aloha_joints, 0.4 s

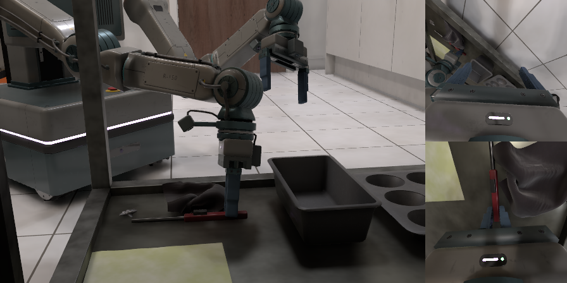R joints 61 -7 24 -20 -81 -36, 814 -203 17, 11 -27 -96, -68 68 -27, 15. L joints 42 -5 84 22 -104 1, 724 113 167, 29 -43 -86, 24 90 -37, 110. Torso joints 76. Camera 1285 -788 354, -63 73 -27, 76 65 -3
[0.726, -0.083, 1.460, 0.376, -1.823, 0.023, 1.00, 1.064, -0.124, 0.422, -0.345, -1.411, -0.621, 0.13, 0.076]

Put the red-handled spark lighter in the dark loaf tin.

[0.726, -0.082, 1.461, 0.376, -1.824, 0.023, 1.00, 1.052, -0.137, 0.576, -0.334, -1.506, -0.749, 0.09, 0.076]
